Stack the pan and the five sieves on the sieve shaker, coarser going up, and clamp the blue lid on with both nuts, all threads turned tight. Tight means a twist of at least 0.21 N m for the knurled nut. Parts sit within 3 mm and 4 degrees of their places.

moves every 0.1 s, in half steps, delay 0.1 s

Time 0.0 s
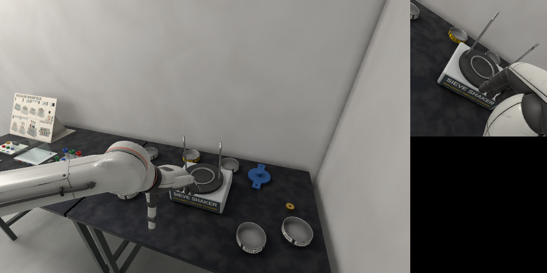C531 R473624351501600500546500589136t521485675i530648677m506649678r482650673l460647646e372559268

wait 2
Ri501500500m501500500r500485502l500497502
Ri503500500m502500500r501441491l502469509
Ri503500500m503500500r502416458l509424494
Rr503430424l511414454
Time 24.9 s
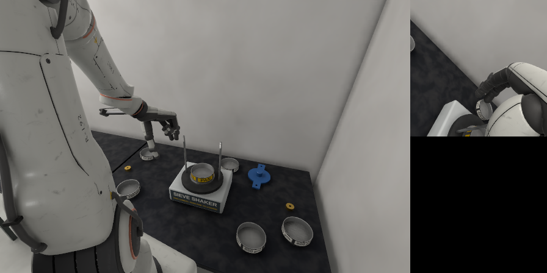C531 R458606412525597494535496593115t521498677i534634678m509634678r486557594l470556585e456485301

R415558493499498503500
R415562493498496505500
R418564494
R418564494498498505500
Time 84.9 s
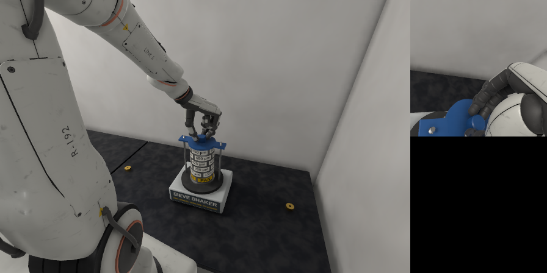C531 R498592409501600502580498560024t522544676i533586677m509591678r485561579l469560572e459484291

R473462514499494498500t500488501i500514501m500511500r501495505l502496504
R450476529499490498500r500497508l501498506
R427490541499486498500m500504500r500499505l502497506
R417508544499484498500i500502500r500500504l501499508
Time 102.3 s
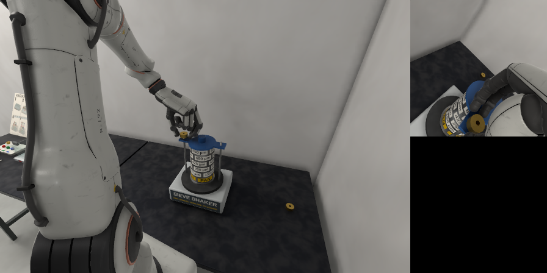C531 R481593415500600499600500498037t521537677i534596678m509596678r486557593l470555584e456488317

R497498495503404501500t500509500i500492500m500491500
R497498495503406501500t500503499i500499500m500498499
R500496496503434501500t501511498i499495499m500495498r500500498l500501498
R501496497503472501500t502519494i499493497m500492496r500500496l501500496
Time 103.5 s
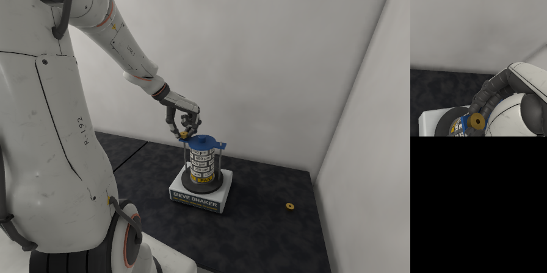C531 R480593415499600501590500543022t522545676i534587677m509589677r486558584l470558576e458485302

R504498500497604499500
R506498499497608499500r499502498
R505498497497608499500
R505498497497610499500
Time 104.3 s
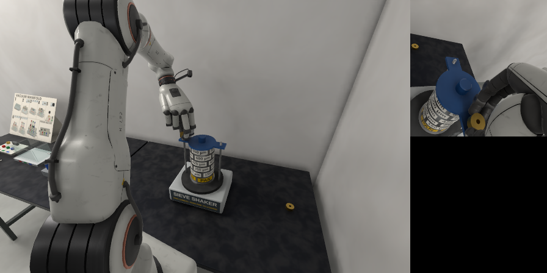C531 R481594415501600501538500408022t522545676i533587677m509590677r486561579l469560572e460502344

R501498493499606503500
R499496494501602502500t501518494i499494498m500491496
R499496494501588502500t500506498i500498499m500497499
R499496494501562502500t500499500i500501500m500501500
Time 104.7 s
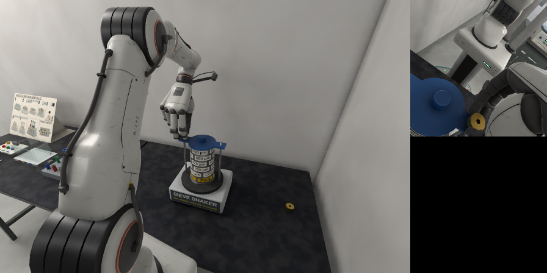C531 R481594414501600500461500408022t522545676i533587677m509590677r486561579l469560572e470507348

R498496496502512504500t500499500i500502500m500501500
R499498498502462504500t500499500i500502500m500502500
R500498500501426502500t500499500i500503500m500503500
R500500500500406500500t500497500i500503500m500504500
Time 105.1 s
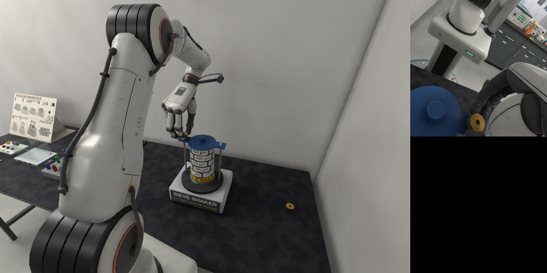C531 R481593414500600500449500414027t522542676i533589677m509591678r486561579l469560572e472506347

R497500499500398500500
R499500498499394498500t500497500i500503500r500498505l501498505
R499498498499390498500i500503501l500498504
R499498498499390498500r500497510l501497508
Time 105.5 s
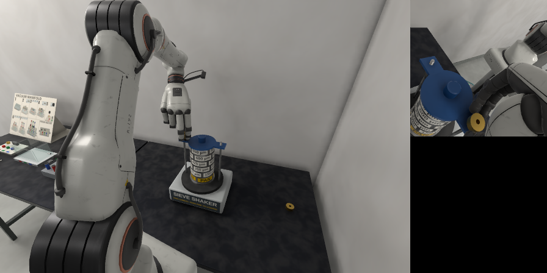C531 R481594415499600501522501402033t522539676i533592677m509595678r486560580l469559573e463504346

R499496498499392498500t500499500l500499505
R499496498500392500500i500501500r500500505l500500504
R499498498502390499500r500500503l500500502
R498498496502390499500r500500503l501500502
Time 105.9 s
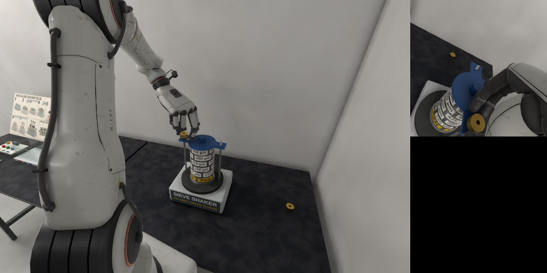C531 R481594415499600500587501450036t521538676i533595678m509595678r486558590l469557580e456494330

R495498496502394499500l501500502
R496498497503398501500t500499500r500499502l501499503
R498498496503404501500t500505500i500494500m500495500
R499496494503408501500t500510500i500489500m500490500r500500501
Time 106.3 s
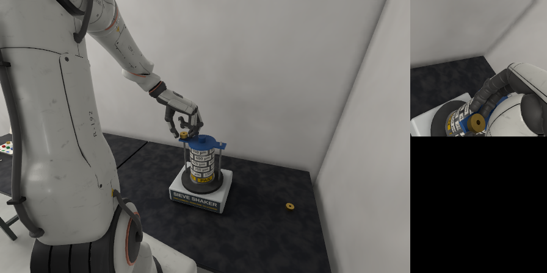C531 R480594415500600499596501529036t521538676i533596678m509595678r486557593l470557583e458486308

R499496494503422501500t500503500i500499500m500499500r500500499
R501496497504454500500t501511497i499497498m500497498r500501497l500500497
Rt501520494i499494497m500492496r500500496l501500496
Rt502524492i499490497m499490496r500500496l501501496
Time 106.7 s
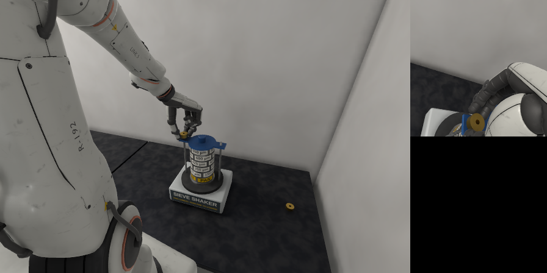C531 R480593415501600499566500575027t522542676i533590677m509591677r486557593l470556584e459484294

R503496501501500502500t502524493i499490498m499489496r500500496l501501496
Rt502524492m500489496r500500496
Rr500501496l500501497
R502498499500512500500m500489496r500501496l500501497
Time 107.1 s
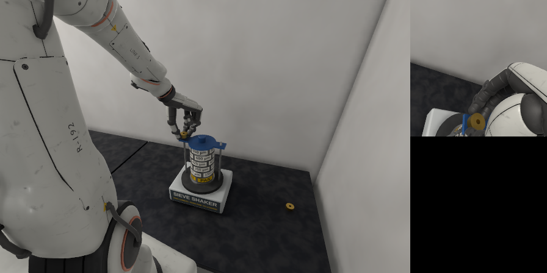C531 R480594415500600500566500575022t522545676i533587677m508589677r486557587l470557579e459484294

R503498501500548500500r499501496l500501497
R503498501500582500500
R503498501499594498500r499501497l500501497
R504498500499598498500
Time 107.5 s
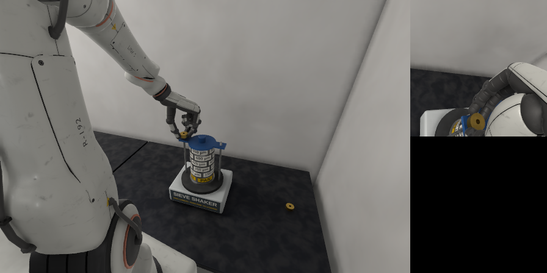C531 R480593415499600501587500549022t522545676i533587677m509589677r486558583l469558575e458485301

R504498500497602499500
R504498500497608499500r500502498l500501499
R506498499497610499500
R505498497498608501500
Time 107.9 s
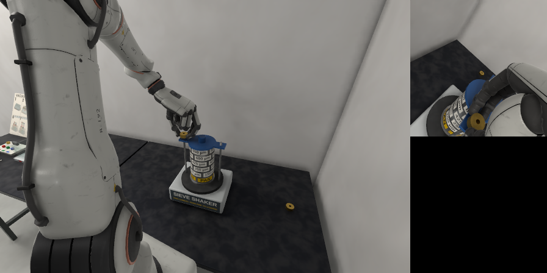C531 R480594415500600501596500474022t522545676i533587677m509589677r486559580l469559573e456491323

R504498495498608501500
R504498495498608501500
R503498496499608503500
R502498495499608503500
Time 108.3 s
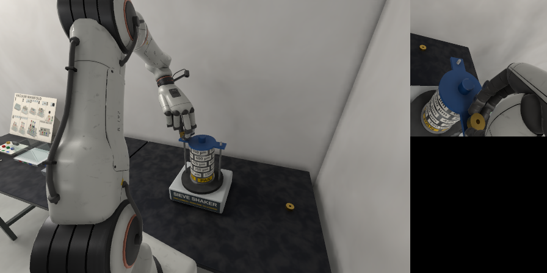C531 R481594415501600501546500411022t521545676i533587677m509589677r486560579l469560572e459501342

R502498495499608503500
R502498495499606503500t503523493r500501500
R500498496501594502500t501511497i499496498m500495498
R500496496502572504500t500499500i500501500m500500501r500499500
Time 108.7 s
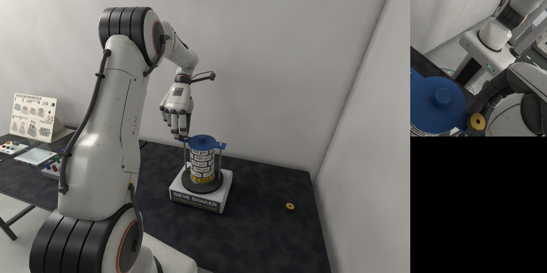C531 R481594414501600499466500406022t522545676i533587677m509589677r486560579l469560572e469507349

R500496496502532504500m500501500r500499500
R500498496502480504500t500499500i500501500m500502500
R499498498503438501500t500499500i500502500m500502499
R500498500501416502500t500498500i500504500m500503500
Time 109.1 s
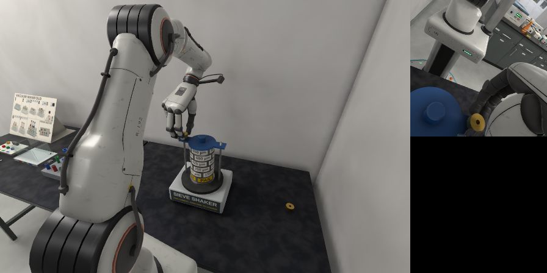C531 R481594414500600500446500416026t522542676i533588677m509591678r486560580l469560572e472506347

R500500500500402500500t499497500
R500500500499396498500
R499498498499390498500t500498500i500502500m500501500r500499505l501497503
R499498498499390498500i500503500m500502500l500498504
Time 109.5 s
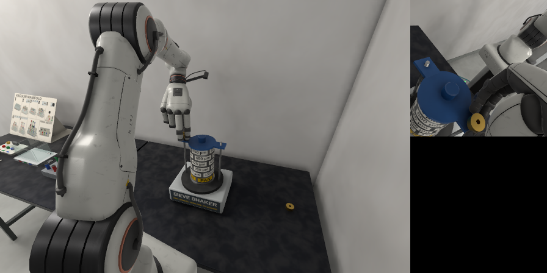C531 R481594415499600501514501401032t521539676i533592677m509594677r486560580l469560572e464505347

R499498498499392498500t500499500r500496506l501497508
R499498498500390500500r500499508l501499505
R499496498500390500500i500501501
R499496498502392499500t500499501r500501505l501500502
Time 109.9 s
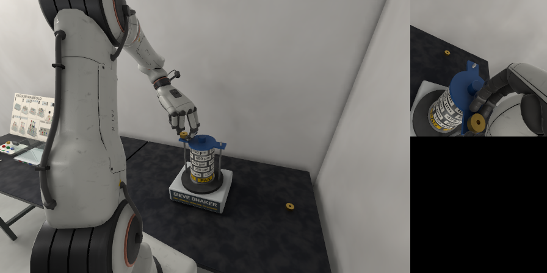C531 R481594415499600499583500444036t521538676i534595677m509595678r486556587l469556580e457495332

R498498496503394501500r500500503l500500502
R495498496503396501500l500500502
R497498495503400501500t500504500i500495500m500497501r500500502l500499503
R498498496503404501500t500506500i500494500m500491501l501499503
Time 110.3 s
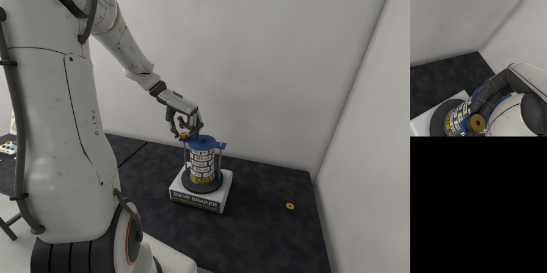C531 R480594415500600499598501521037t521537677i534596678m509596678r486557593l469556582e457487310

R500496496504412503500t500506500i500494500m500490500
R500496496505442502500t500501500i500494500m500494500
R501496497504480500500t500504498i500498499m500498498r500500499
Rt501515496i499494498m500494497r500500496l500501497
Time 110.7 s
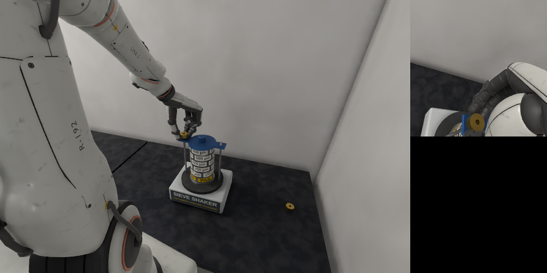C531 R480594415500600499567501574026t522541677i534589678m509588679r486557594l470555585e459484295

Rt502524492i498491496m499489494l501500496
R500496500503502501500t502527491i498489496m499487494r500500496l501501496
R502496499500532500500m499486494r500500496l501501496
R503496501500570500500t503526492i499489497m500487495r499500496
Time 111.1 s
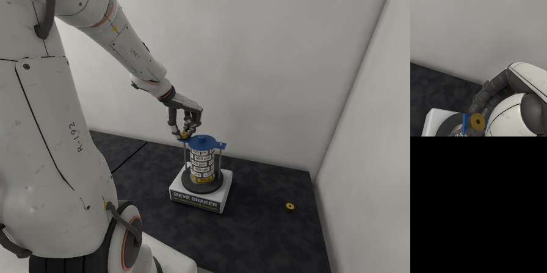C531 R480594415500600500566500575022t521544676i533587677m508588678r486557590l470556581e459484294

R503496501500592500500r499500496l500501497
R503496501499600498500r500501496l500501497
R503496501499602498500
R504496500497602499500r500501496l500501497
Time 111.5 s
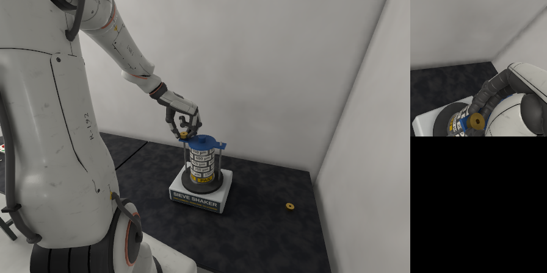C531 R480594415499600501598500521021t522544676i534586677m509588678r486557585l470557577e457486309

R504496500497608499500
R504496500497608499500r499501497l500501497
R505496497498610501500
R505496497498608501500r500502498
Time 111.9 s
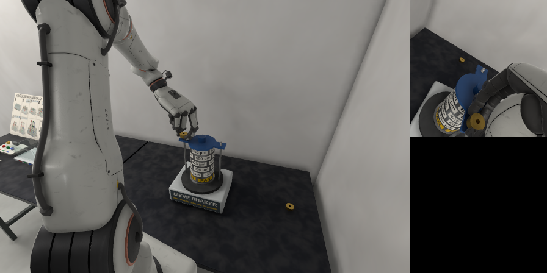C531 R480594415501600501583500444021t521544676i534586678m509588678r486558581l469559574e456495332

R504496495498608501500
R503496496499608503500
R503496496499608503500t503525492i498490496r499502499
R502496495501608502500
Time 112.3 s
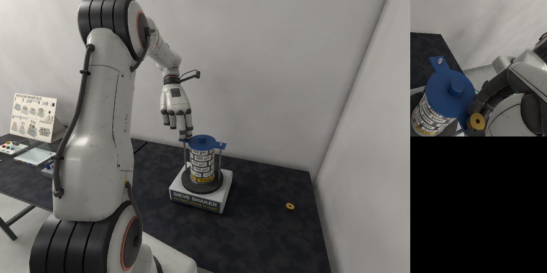C531 R481594415501600500515500401021t521545676i534586678m509588678r486560580l469559572e463505347

R502496495501598502500t502516496i498493498m500491497r500501500
R502496495501582502500t500504499i500498500m500498499r500499500
R500496496502552504500t500499500i500501500m500501500
R500496496502500504500t500499500i500501500m500501500r500499500
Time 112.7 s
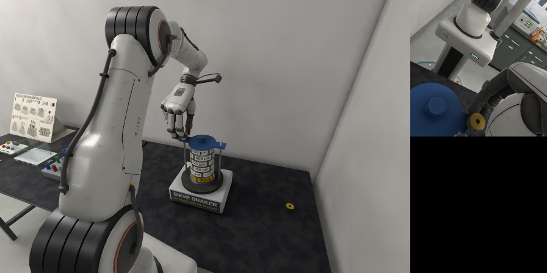C531 R481594414502600499445500417023t521544676i534587678m509589678r486561580l469559572e472506347

R501496497502452504500t501499500i500502500m500502500
R500498500501420502500t501499500i500503500m500503500
R502500499500402500500t500495499i500507500m500507499r500499502l500499502
R500500500500394500500t499494499r500496505l501496504
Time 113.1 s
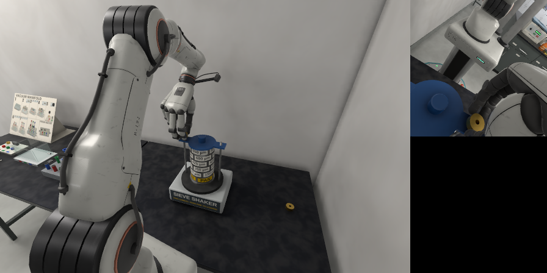C531 R481594414500600501469500405028t522541677i534589678m509591679r486560580l469559572e469507348

R499500498499390498500t500496500m500503500r500498508l501498507
R499498498499390498500t500499500l501499504
R499498498499392498500t500501501m500499500r500500504l501500503
R499498498499392498500r500500503l500500502
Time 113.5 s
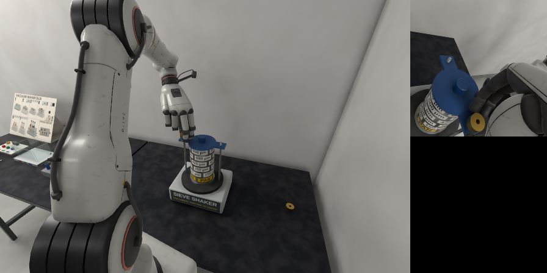C531 R481594415499600500548501412038t521536676i534595678m509596678r486557587l469556579e460501342

R499496498502390499500r500500503l500500502
R499496498502390499500r500500503l500500502
R498498496502392499500r500500503l501500502
R497498495501396502500r500500503l501500502
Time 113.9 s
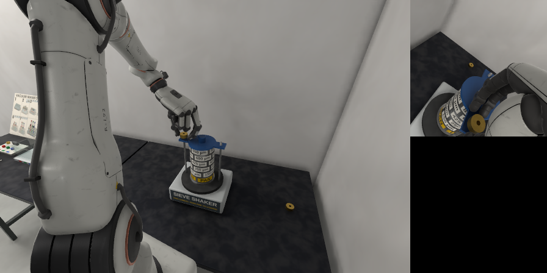C531 R481594415500600500597500476037t521537677i534595678m509596678r486557591l469556581e456491323

R497498495501400502500t500503500i500499500m500498500l501500503
R498498496503406501500t500506500i500493500m500492500
R498498496503410501500i500490500m500490500
R500496496504430500500t500505500i500495500m500495500
